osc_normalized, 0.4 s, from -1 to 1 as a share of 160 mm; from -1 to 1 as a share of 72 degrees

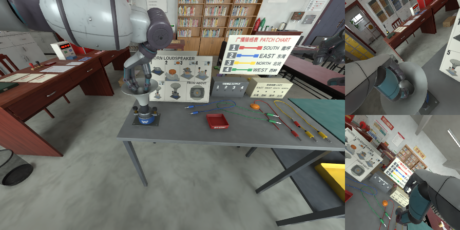R 661 -396 1144, 40 -13 -91, 91 12 39, 40, tips 22 17 145, 22 99 147, 9 54 93. L 721 229 1015, -1 0 -100, -17 -99 0, 30, tips 21 -33 153, 29 -83 154, 5 -83 154. Base. Camera 251 12 1274, 74 11 -66, 14 -99 0

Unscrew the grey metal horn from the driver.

[0.000, 0.000, 0.000, 0.000, 0.000, 0.000, 0.33, 0.000, 0.000, 0.000, 0.000, 0.000, 0.000, 0.000, 0.000, 0.000, -0.012, -0.010, -0.001, -0.004, 0.003, -0.638, 0.41, 0.000, 0.023, 0.001, -0.001, -0.014, 0.000, 0.000, -0.010, 0.000, 0.000, 0.000, 0.000]
